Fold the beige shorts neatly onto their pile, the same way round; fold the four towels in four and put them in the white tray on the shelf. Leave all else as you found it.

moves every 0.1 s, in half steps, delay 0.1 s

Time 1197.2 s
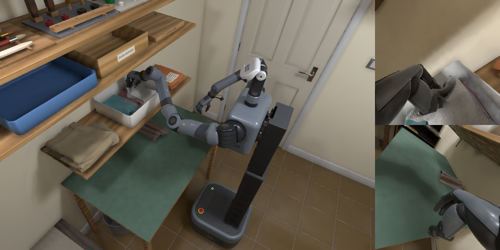C546 R554823604500600500410500457036t517520624i526573624m506573625r485573621e637713601 L425738567468593515585536460005t511474623i523455623m506451625r487451621e501730474

L477526508499508499500
L480524508499506499500
L489514505
L496504501500502500500
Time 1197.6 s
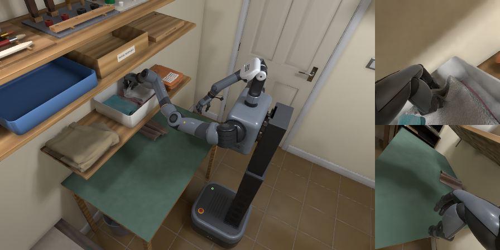C546 R554823604500600500410500457036t517520624i526573624m506573625r485573621e637713601 L420744569470594516583534456005t511474623i523455623m506451625r487451621e502728477

hold
L500500497
hold
hold
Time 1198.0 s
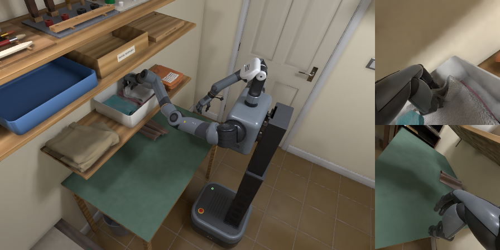C546 R554823604500600500410500457036t517520624i526573624m506573625r485573621e637713601 L420745569470594516583534455005t511474623i523455623m506451625r487451621e502728477

hold
hold
hold
hold
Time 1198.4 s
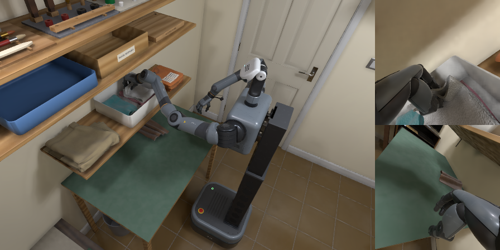C546 R554823604500600500410500457036t517520624i526573624m506573625r485573621e637713601 L420745569470594516583534455005t511474623i523455623m506451625r487451621e502728477

hold
hold
L497504500499500496500
L496508501495502491500
L497508503493504490500
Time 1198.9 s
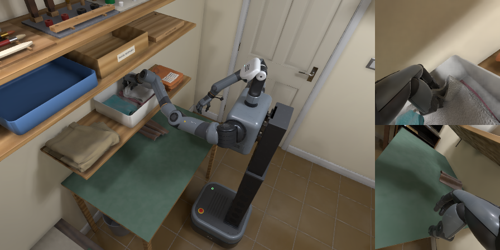C546 R554823604500600500410500457036t517520624i526573624m506573625r485573621e637713601 L419745569472595515583532455005t511474623i523455623m506451625r487451621e502728477

L499508501495502491500
L500504500497500494500
hold
hold
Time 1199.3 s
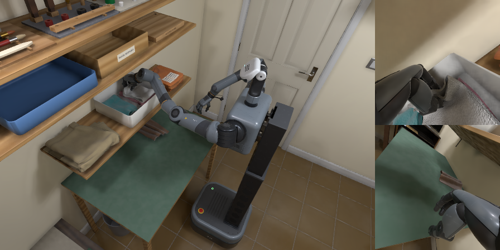C546 R554823604500600500410500457036t517520624i526573624m506573625r485573621e637713601 L419746570477596513584526453005t511474623i523455623m506451625r487451621e504723481

hold
L497502500
L496502501499502499500t508472491i499509495m500505496r500496501
L497500503t506489498i501491501m500490499r499486501
L496498501499500499500t505505501i502475502m500481500r498477501
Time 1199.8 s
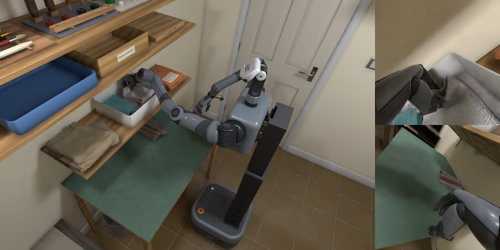C546 R554823604500600500410500457036t517520624i526573624m506573625r485573621e637713601 L419747570478597513584526452005t511474623i523454623m506451625r487451621e504723481

L496500501t505510501i503473501m500480500r498482499
L497500503t504512501i502477499m500483499
L497500503499500499500t502510500i501489499m500489499r499493499
L496498501t502507500i500498500m500495500
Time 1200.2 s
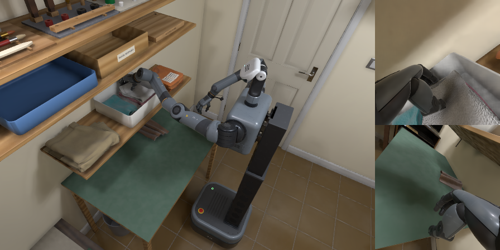C546 R554823604500600500410500457036t517520624i526573624m506573625r485573621e637713601 L418747570478597512584525452035t517480624i526427625m506429625r485430621e505720483

L497500503499500499500
L498502504
L500504506499502499500t500501500e513474520
L497502503t499499500i500501500r500502500
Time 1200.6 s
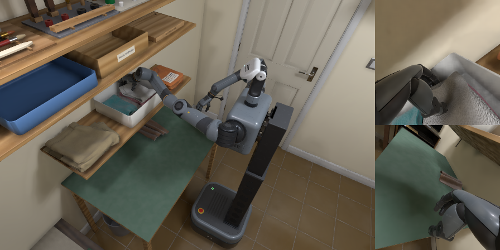C546 R554823604500600500410500457036t517520624i526573624m506573625r485573621e637713601 L417747571480597511585523452044t518485624i526425625m506424625r485425621e508716487

Lt499493500i500503500m500502500r501506500
L496500498500498500500t500489499i500505499m500503499
Lt500489499i500505499
Lt500493499m500503499r500503500
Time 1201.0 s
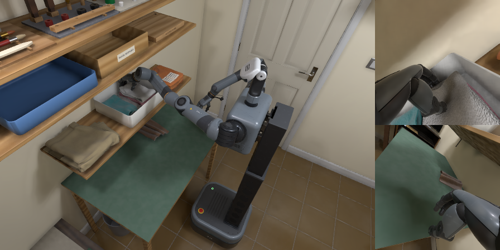C546 R554823604500600500410500457036t517520624i526573624m506573625r485573621e637713601 L417747571480597511584523451038t517481623i526427625m506426625r485429621e510712490

L500500500t500498500m500502500r500503500
hold
Lt500501500r500502500
Lr500502500
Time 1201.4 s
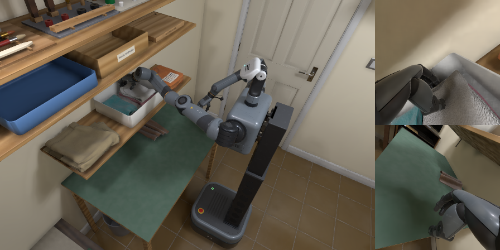C546 R554823604500600500410500457036t517520624i526573624m506573625r485573621e637713601 L417747571480597511585523452029t517475623i526430624m506429624r486433621e510712490

Lt500502500m500501500
Lt500503501i500498501m500499501r500499500e492506491
L499496501t500507501i501493501m500494501r499491500e482506484
L497494500501500501500t500511501i501489501m500490501r499489500e482506478
L497494500503500503500t500511500i501490500m500490500r499489500e484510482
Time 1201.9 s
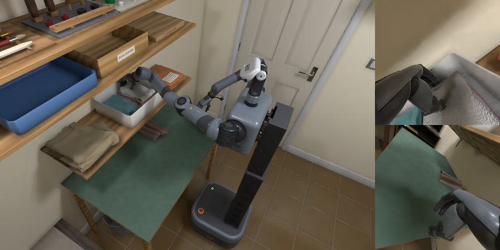C546 R555823604500600500410500457036t517520624i526573624m506573625r485573621e637713601 L416746571480597511584523452034t517478623i526428625m506427625r486432621e509712488

L499496499t500509500r499490500e486508488
L500494500501500501500t499507500
Lt499505500
L500498500r500499500
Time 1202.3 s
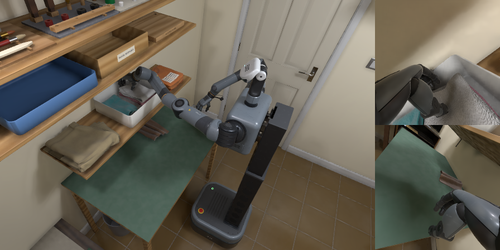C546 R554823604500600500410500457036t517520624i526573624m506573625r485573621e637713601 L416745571478597512584525452054t517489624i527418625m506419625r484419621e506714485

hold
hold
hold
L504482499503500503500t500500499
L509464495504500507500t500499500m500498500
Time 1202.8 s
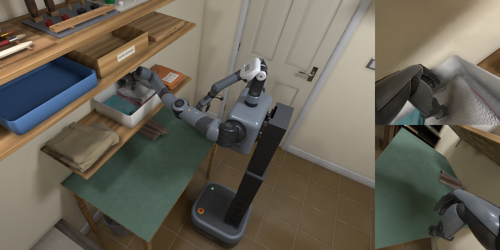C546 R554823604500600500410500457036t517520624i526573624m506573625r485573621e637713601 L416745571478597513584526452056t516491624i527418625m506418625r484418621e506714485

L512456489505500509500t500498500m500499500
L515458486505500509500m500501500
L519458485505500506500t500498500m500501500
L522458485504500504500
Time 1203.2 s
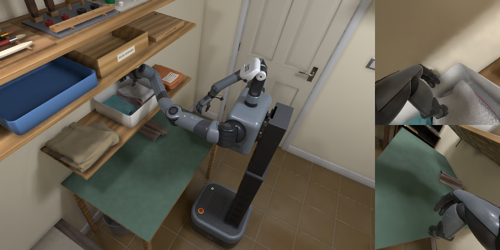C546 R554823604500600500410500457036t517520624i526573624m506573625r485573621e637713601 L419735569471594516582533453055t517490624i527418625m506418625r484418621e499717475

L522462482503500506500
L523466481503500506500
L523472478503500503500
L525474477501500501500
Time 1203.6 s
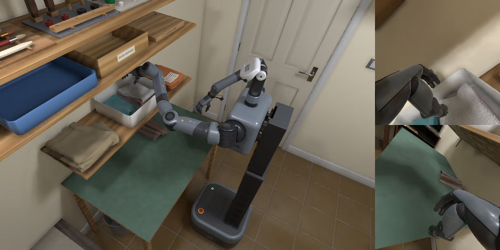C546 R554823604500600500410500457036t517520624i526573624m506573625r485573621e637713601 L423727566467593519581538455054t517489623i527418625m506418625r484418621e495720468

L526476475501500501500
L528478474500500503500
L528480471500500503500
L531482468
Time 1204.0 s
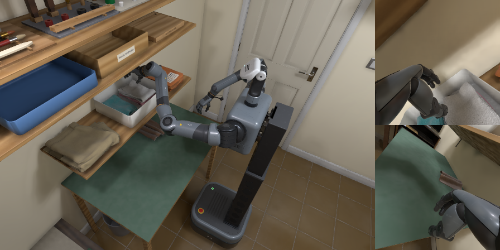C546 R554823604500600500410500457036t517520624i526573624m506573625r485573621e637713601 L429722560465592520580540455054t517489623i527418625m506418625r484418621e492722461

L532486464501500501500e489506461
L529488467
L519494479
L507498493
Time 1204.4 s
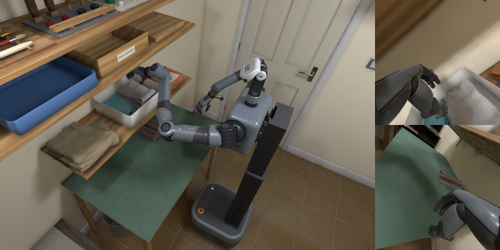C546 R554823604500600500410500457036t517520624i526573624m506573625r485573621e637713601 L435719554464591521579541455054t517489623i527418625m506418625r484418621e490724453

hold
hold
hold
R492500494500506500500t500497500i500503500m500503500r500503500 L521494470501502501500t500497500i500503500m500503500r500503500
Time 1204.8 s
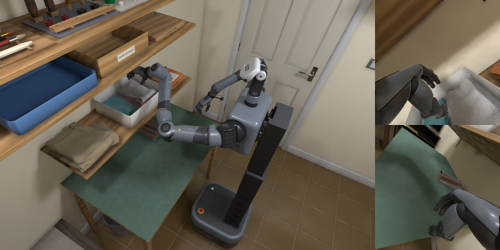C546 R554823604500600500410500457036t517520624i526573624m506573625r485573621e637713601 L436719554465591520580541455054t517489623i527418625m506418625r484418621e490724452

R483500491500512500500t500495500i500505500m500505500r500505500 L543490441t500496500i500502500m500501500r500504500
R479498487501514501500m500505500 L548490428501502504500t501487499i499507499m500504499
R476498484501514501500 L546492427501504504500t500499500i500501500m500501500
R475500485500516503500 L545496431501504501500t501491499i500506499m500504499
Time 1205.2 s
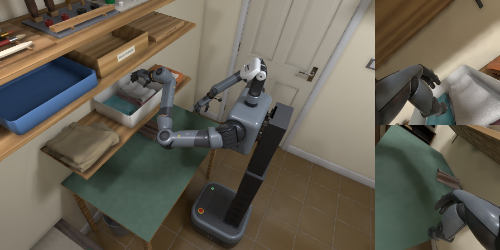C546 R551823602500600500406500465045t517516624i526578624m506577625r485577621e636713601 L444717542462590522578544454043t517481623i526423624m506421624r485421621e490728443

R474502486499516501500 L543496435501502501500t500504500i500499500m500501500
R475502485499514501500 L542498436500502503500i500499500e506512437
R472500482500514503500 L540500438500504503500e509508437
R472500482501516501500 L539500436
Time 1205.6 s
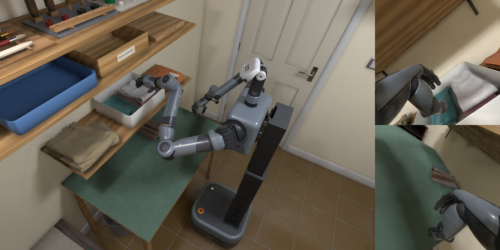C546 R545823599499600499403499475046t517516624i526578624m506578625r485578621e634715602 L453717528461589525575546453044t517483623i526423624m506422624r485422621e491732429

R472502482501516501500 L536502436497502497500
R471502483500516503500 L536514439495502491500
R469502482500518503500 L536526439491502487500
R468504481501518501500 L533538439491502487500
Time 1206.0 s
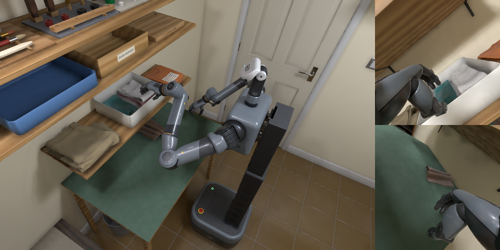C546 R539823595498600500401498487046t517516624i526578624m506578625r485578621e637724600 L461718515464590524576543451045t517484623i526422624m506422624r485422621e494735417

R468504481501518501500 L532548440491502487500
R465502478500518503500 L529556443489502485500
R464504476500518503500 L524558447489502485500
R463506478501518501500 L517560454491502487500
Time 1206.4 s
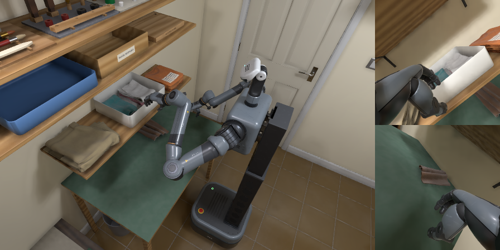C546 R532824590497600500400497501046t517516624i526578624m506578625r485578621e638736597 L468729502474595518579532447045t517484623i526422624m506422624r485422621e500739405

R460504477501518501500 L511560459491502487500e536512453
R457504475500520503500 L504562463492504488500e535510456
R453506473500522503500e471558475 L498566466493504490500e538514459
R451508472501522501500 L495570469493504490500
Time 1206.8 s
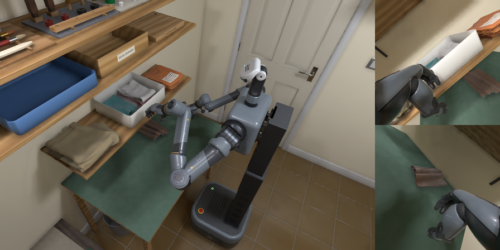C546 R523826585496600500401496515046t517516624i526578624m506578625r485578621e635749592 L471743494482598513580522444045t517484623i526422624m506422624r485422621e508743394

R449506471501522501500 L493572469492504491500
R449508471501522501500 L494576473492504491500
R447506473501522501500 L496576479495504491500
R449508471500520500500 L501576483496504493500
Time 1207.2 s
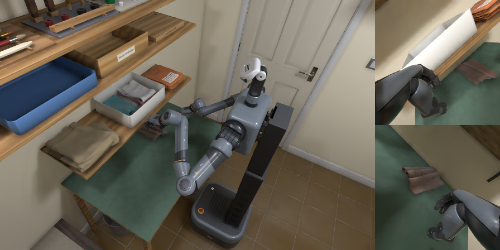C546 R512827579496600502405495532046t517516624i526578624m506578625r485578621e626761585 L470759487490599508579513440045t517484623i526422624m506422624r485422621e516746387

R451508474500518500500 L503576489495504494500
R453508476501516501500 L504574493496508496500
R454510477501514501500 L506574495499510499500
R454510477501514501500 L507576496499510499500
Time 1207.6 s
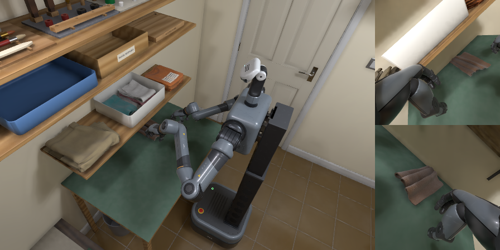C546 R501829573496600502410495544046t517516624i526578624m506578625r485578621e615770578 L471775485494600505576508436045t517484623i526422624m506422624r485422621e523749384

R456510476499514501500 L507576496499510499500
R457512477499514501500 L506576497499510499500
R457512480500514500500 L506578497500510500500
R457512480500514500500e449504474 L506578497501510499500
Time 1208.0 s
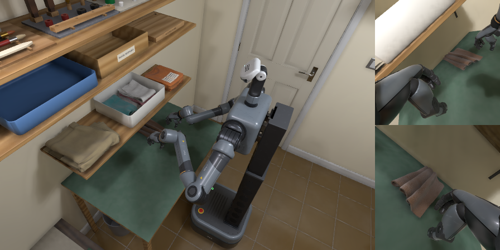C546 R491832568496600502415495553046t517516624i526578624m506578625r485578621e604774571 L472792484495600504572506430045t517484623i526422624m506422624r485422621e528752383

R457512480501514501500 L504578499500510497500
R458512482501514501500 L503576500499510499500
R462512483500512500500 L503572500499510499500
R476508489500508500500 L503546500500506500500
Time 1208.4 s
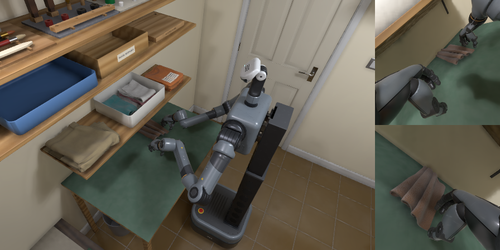C546 R482834564496600503422495562046t517516624i526578624m506578625r485578621e593775564 L473809483497600504566505425045t517484623i526422624m506422624r485422621e531756383

L501516499
hold
hold
hold
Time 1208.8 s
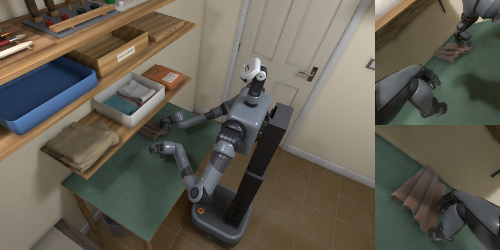C546 R480835563496600503423495564046t517516624i526578624m506578625r485578621e589775562 L473813483497600504565505424045t517484623i526422624m506422624r485422621e533757384

hold
R500512500
R501522501
R501528501
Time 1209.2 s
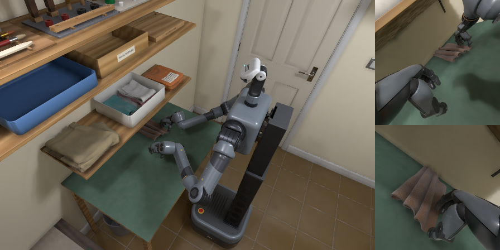C546 R480837564496600504423495564046t517516624i526578624m506578625r485578621e589775562 L473813483497600504565505424045t517484623i526422624m506422624r485422621e533757384

R501526501
hold
R500504500
hold
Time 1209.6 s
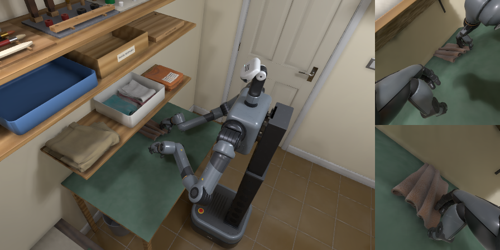C546 R480841564496600503423495564046t517516624i526578624m506578625r485578621e589775560 L473813483497600504565505424045t517484623i526422624m506422624r485422621e532757384

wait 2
R501502501
R501504501
R500506500
R499506499
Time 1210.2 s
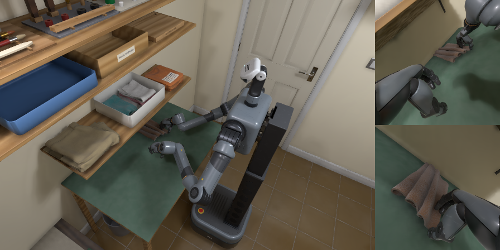C546 R480841564496600504423495564046t517516624i526578624m506578625r485578621e589775560 L473813483497600504565505424045t517484623i526422624m506422624r485422621e532757384

R500506500
R500506500
R500506500
hold
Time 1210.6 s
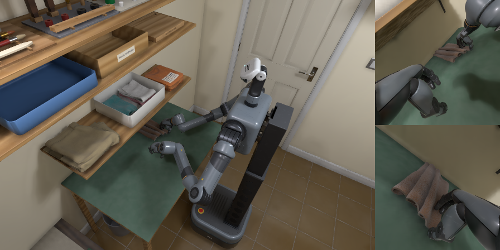C546 R480842564496600503423495563046t517515624i526578624m506578625r485578621e589775560 L473813483497600504565505424045t517484623i526422624m506422624r485422621e533757384

hold
Rt500506500i500496500m500495500r500495500
R501506501
Ri500496500m500495500r500495500
Ri500496500m500495500r500495500
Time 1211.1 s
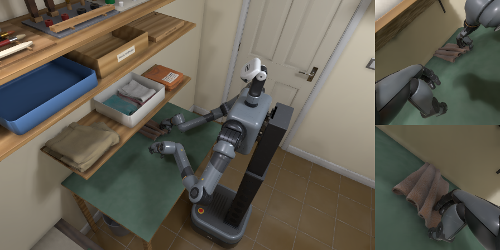C546 R480842564496600503423495563043t516516624i526576624m506575625r485574621e588775560 L473813483497600504565505424045t517484623i526422624m506422624r485422621e533757384

Rt501506500i500496500m500495500r500495500
Rt501502500i500496500m500495500r500495500
Rt501501500i500496500m500494500r500495500
Ri500496500m500494500r500495500
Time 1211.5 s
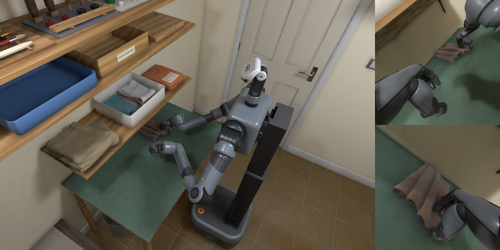C546 R480842564496600503423495563038t516517624i526572624m506570625r485569621e588775560 L474813483497600504565505424045t517484623i526422624m506422624r485422621e533757384

Ri500496500m500494500r500495500
Ri500496500m500494499r500495500
Ri500495500m500493499r500495500
Ri500495500m500493499r500494500
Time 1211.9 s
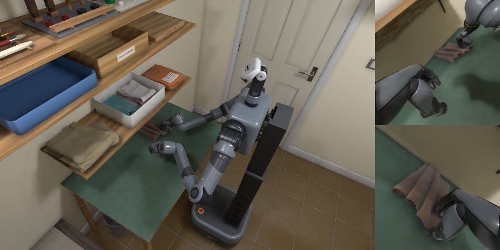C546 R480842564496600503423495563034t516515624i525568625m506565625r486563621e588775560 L473813483497600504565505424045t517484623i526422624m506422624r485422621e533757384

Ri500495500r500494500
Ri500495500m500494500r501494500
Ri499494500m500494500r501494500
Ri499494500m500494500r501494500
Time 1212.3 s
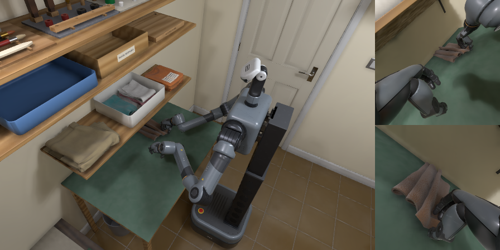C546 R480842564496600503423495563029t516515624i525563625m506559625r487556621e588775560 L473813483497600504565505424045t517484623i526422624m506422624r485422621e533757384

Ri499493500m500498499r501494500
R504508499i499492499
Ri499491499
Rt500506499i499494498m500498499r500500499
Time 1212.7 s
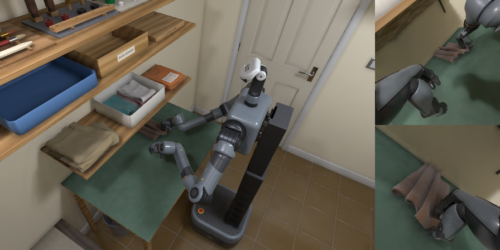C546 R480842564495600504423494563025t517517624i525559626m506557625r487549622e588775560 L473813483497600504565505424045t517484623i526422624m506422624r485422621e532757384

Rt501519497i499489496m500494498
Rt502531492i499482492m500490496
Rt503535488i498478490m500488495r500499500
R504508499i498479491
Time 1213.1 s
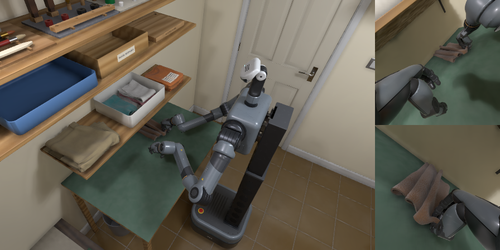C546 R480842564495600504423494563008t517529622i524554625m506554624r487549621e588775560 L473813483497600504565505424045t517484623i526422624m506422624r485422621e532757384

Rt504526490i498481492m500490497
Rt504527489i498480491m500489496
Rt504528488i498479490m500488495
Rt504530488i498478490m500488495
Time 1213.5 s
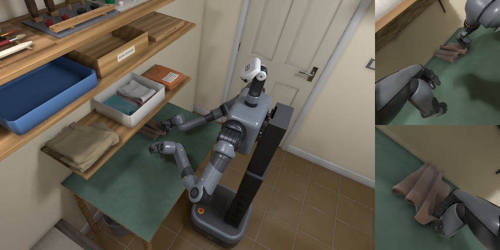C546 R480842564495600504423494563002t516532622i524550625m506551624r487548621e588775560 L473813483497600504565505424045t517484623i526422624m506422624r485422621e532757384

Rm500488495
Rm500488494
Rt505533486m500487494
R504508499
hold
R504508499
